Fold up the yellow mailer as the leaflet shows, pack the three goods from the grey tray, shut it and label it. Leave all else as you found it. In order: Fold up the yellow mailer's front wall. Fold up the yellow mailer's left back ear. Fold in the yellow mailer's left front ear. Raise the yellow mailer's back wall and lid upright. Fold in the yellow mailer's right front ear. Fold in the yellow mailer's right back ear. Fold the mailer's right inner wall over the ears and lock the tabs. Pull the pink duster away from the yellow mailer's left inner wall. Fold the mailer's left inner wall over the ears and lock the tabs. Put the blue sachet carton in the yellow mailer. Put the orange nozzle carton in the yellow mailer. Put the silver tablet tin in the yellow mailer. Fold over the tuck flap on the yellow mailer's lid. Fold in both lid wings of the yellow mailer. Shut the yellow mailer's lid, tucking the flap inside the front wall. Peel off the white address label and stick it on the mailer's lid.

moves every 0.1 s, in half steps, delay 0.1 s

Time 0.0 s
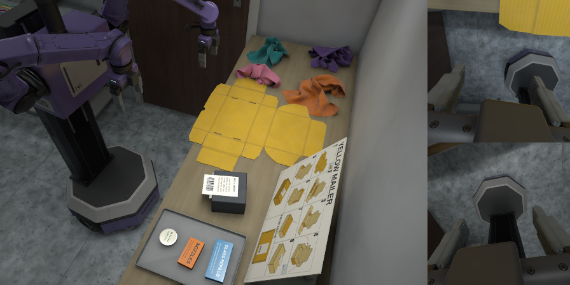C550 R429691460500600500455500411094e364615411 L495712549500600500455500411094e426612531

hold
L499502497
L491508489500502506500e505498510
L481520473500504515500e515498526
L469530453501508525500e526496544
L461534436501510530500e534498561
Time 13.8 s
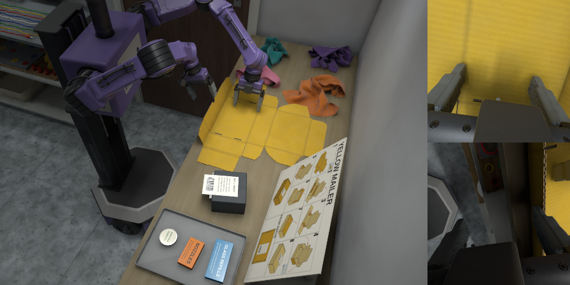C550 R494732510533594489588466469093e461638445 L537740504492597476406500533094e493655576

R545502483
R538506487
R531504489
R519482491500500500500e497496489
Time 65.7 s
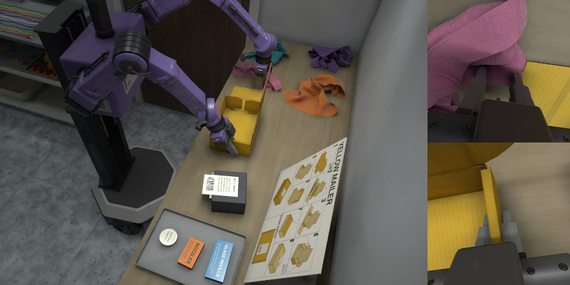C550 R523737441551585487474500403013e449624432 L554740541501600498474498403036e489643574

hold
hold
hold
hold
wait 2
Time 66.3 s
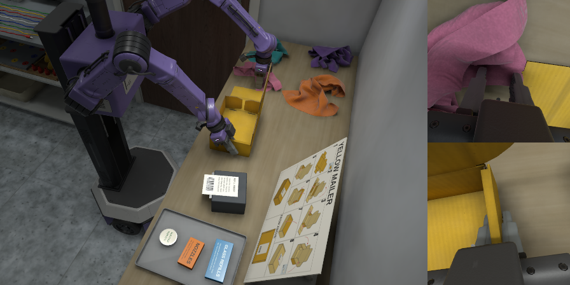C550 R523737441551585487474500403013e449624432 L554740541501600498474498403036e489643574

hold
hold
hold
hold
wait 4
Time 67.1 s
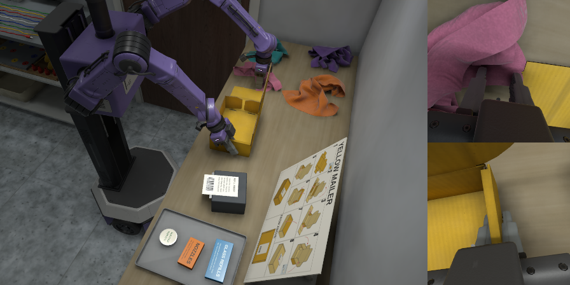C550 R523737441551585487474500403013e449624432 L554740541501600498474498403036e489643574

hold
hold
hold
hold
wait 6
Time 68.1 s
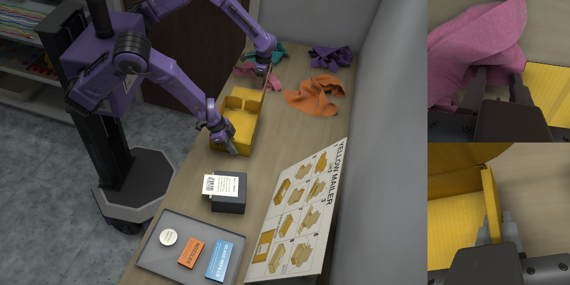C550 R523737441551585487474500403013e449624432 L554740541501600498474498403036e489643574

hold
hold
hold
hold
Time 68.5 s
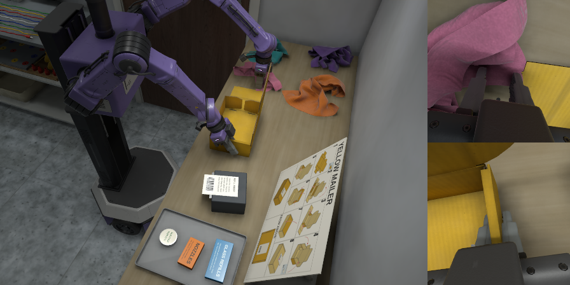C550 R523737441551585487474500403013e449624432 L554740541501600498474498403036e489643574

L502518507506500502493
L503518509
L504520514504500501493
hold
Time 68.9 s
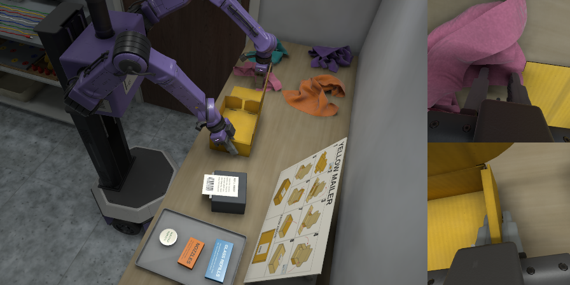C550 R523737441551585487474501403013e448624432 L554740541501600498474498404024e489643574

L503520511504500501493
hold
L502512507505500504493
L503510511
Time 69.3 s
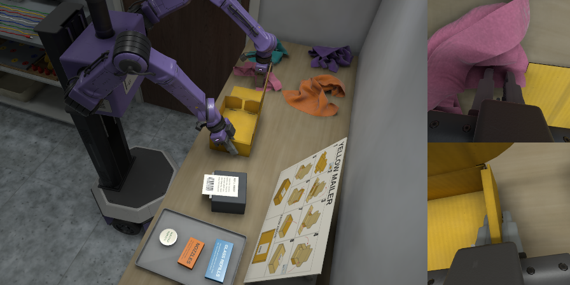C550 R523737441551585487474500403013e448624432 L555740542501600498473499404011e489644575

L505506516504498501496
L507502523
L508496528502500501497
L511496531
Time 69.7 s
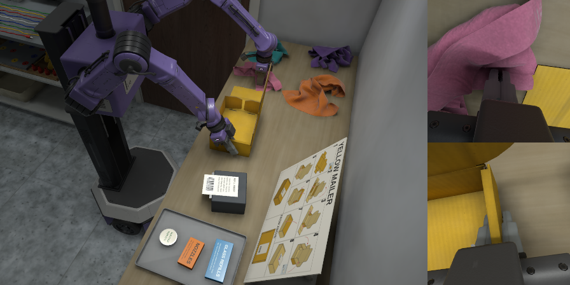C550 R523737442551585487474500403013e448624432 L555740545500600500474500403000e489644575

L513498533
L513500531
L510498522
L505500510
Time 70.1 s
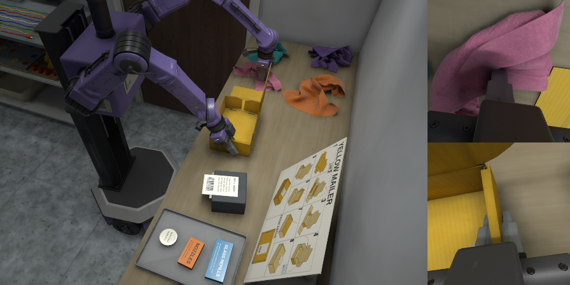C550 R523737442551585487474500403013e448624432 L557740551500600500474500404000e489644578

Le500502506
hold
hold
hold
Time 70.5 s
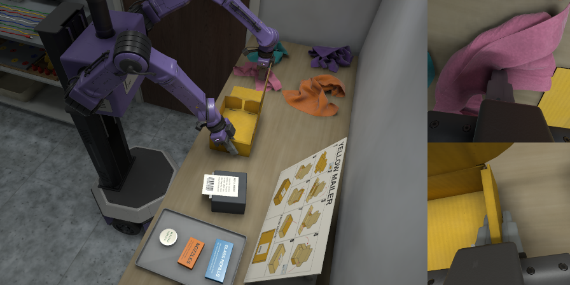C550 R523737442551585487474500403013e448623432 L557739552500600500474500404000e489645579

L498498485
L494494471
L491492449
L488496438
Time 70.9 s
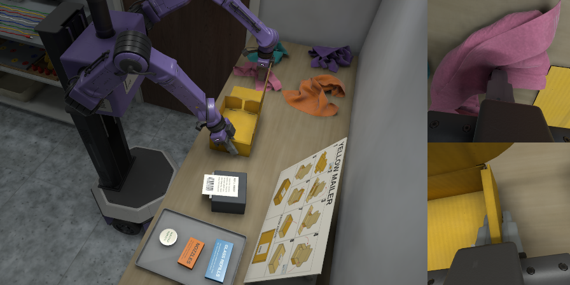C550 R523737442551585487474500403013e448623431 L556739549500600500474500404000e489644578

L488506438
R507508498 L490518451
R506504500 L494524471
R504498501 L498524487
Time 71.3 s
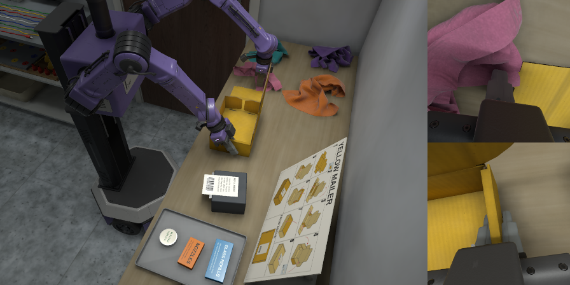C550 R523737442551585487474500403013e448623432 L554740539500600500474500404000e489643572

R501498496 L499518496
R500498494
R498498487
R497498482
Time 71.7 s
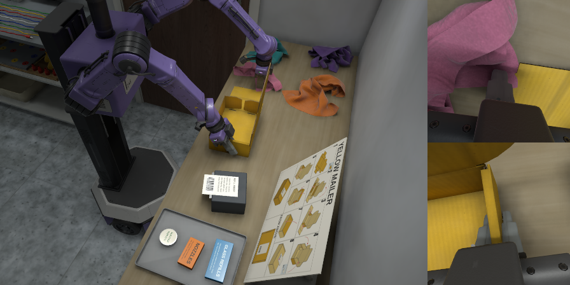C550 R523737441551585486474500404013e448623431 L554740538501600499474500403000e489644572

R496498480
R499500483 L499516504
R501504490 L494504505
R502508492 L486492504
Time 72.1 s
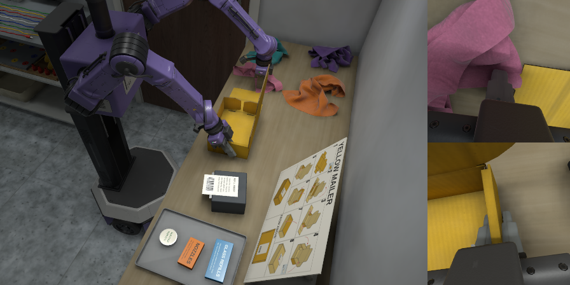C550 R521737439552585487474501404013e447623429 L554740538501600499474499404000e489643572

R502510492 L463488499e484470512
L443490489e477460512
L436502484e478464510
L446512485e485476502
